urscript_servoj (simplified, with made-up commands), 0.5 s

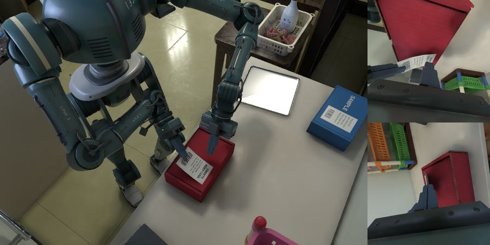R joints 51 10 -107 106 -7 -106 7, 392 -4 840, 84 -13 -53, -55 -16 -82, 0. L joints 60 44 -85 105 69 -47 -15, 449 71 854, 20 -51 -84, 96 28 6, 0. Torso joints 435. Base. Camera 796 -312 1734, -46 36 -81, 66 75 -4
right: servoj([0.8845, 0.1722, -1.8738, 1.8482, -0.1283, -1.8441, 0.1228])
right: rq_move(254)
left: servoj([1.0407, 0.7602, -1.4906, 1.8244, 1.2076, -0.8225, -0.2555])
left: rq_move(255)
set_torso([0.435])
set_base([0.000, 0.000, 0.0000])

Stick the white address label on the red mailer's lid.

right: servoj([0.8478, 0.1662, -1.9204, 1.7945, -0.1589, -1.8134, 0.1726])
left: servoj([0.9855, 0.5648, -1.4829, 1.5685, 1.2932, -0.7447, -0.3818])
